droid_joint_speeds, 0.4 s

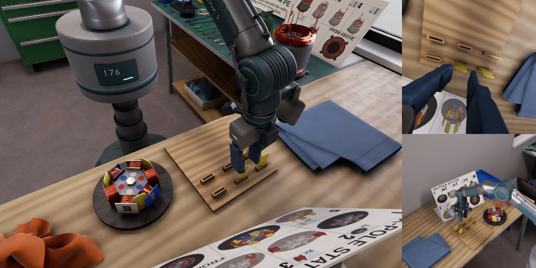R joints -20 62 64 9 53 0, 689 267 898, -3 12 -99, -25 96 12, 34. Torso joints 257. Camera 994 7 1358, -65 26 -71, 34 94 3

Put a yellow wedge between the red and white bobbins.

[0.00, 0.00, -0.01, 0.00, 0.01, 0.00, 0.62, 0.000]
